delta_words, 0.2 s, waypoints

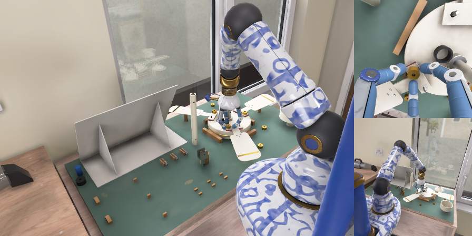R 172 632 959, 0 100 0, 80 0 59, 29, tips 0 -22 146, 20 12 147, -20 12 146. Base. Camera 733, -4 52 85, 100 8 0

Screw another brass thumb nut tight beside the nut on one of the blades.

R up 7 open 1t500499500i500500500m500500500 B500500500
